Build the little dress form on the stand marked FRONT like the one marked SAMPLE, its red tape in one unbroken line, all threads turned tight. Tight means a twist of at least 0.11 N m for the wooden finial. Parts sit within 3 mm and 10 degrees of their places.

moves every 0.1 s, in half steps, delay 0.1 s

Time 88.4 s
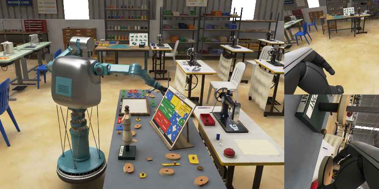C519 R562689772557563447569498573034t515512624i515580626m506544563e487619730 L339643935552582523536504407018t515476624i515430625m507457574e268647876

R471450488500448503500
R471454497500446503500
R472456508500446503500
R473458516500446503500
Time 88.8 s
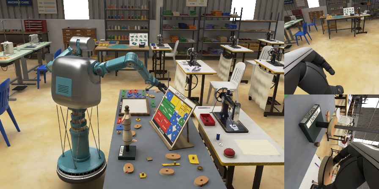C519 R557678772572564473536499593034t515512624i515580626m506544563e479597726 L339643935552582523536504407018t515476624i515430625m507457574e268648876

R472458524499446502500
R474460528500446500500
R476460532500446500500
R477460536500446500500
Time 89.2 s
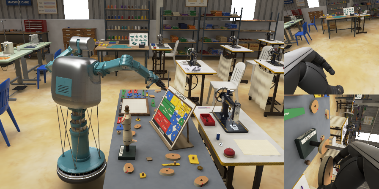C519 R551669778577564502498499600034t515512624i515580626m506544563e471599713 L339643935552582523536503407018t515476624i515430625m507457574e268648876

R478460539500446500500
R478458542500446500500
R477458543500446500500
R475456545502446501500
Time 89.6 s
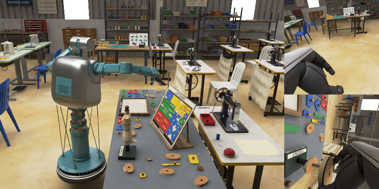C519 R546660787570564531459500591034t515512624i515580626m506544563e470610708 L339643935552582523536504407018t515476624i515430625m507457574e268648876

R475454545502446501500
R477454546500448500500
R477454546500448500500
R474454543499448502500
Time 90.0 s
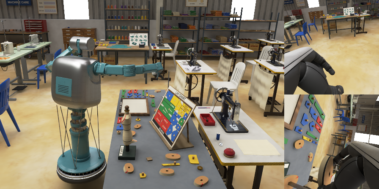C519 R540650798553564556428500569034t515512624i515580626m506544563e476615714 L339643935552582523536504407018t515476624i515430625m507457574e268647876

R473452540499448502500
R473450540500448500500
R475448539500450500500
R473448538500452500500
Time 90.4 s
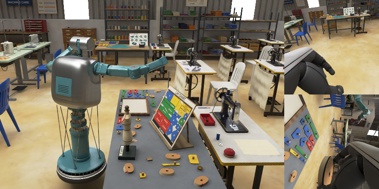C519 R533640807528564572407500536034t515512624i515580626m506544563e486622727 L339643935552582523536504407018t515476624i515430625m507457574e268647876

R473448535500454500500
R474454530500460500500
R478464526497470500500
R484478515497482500500
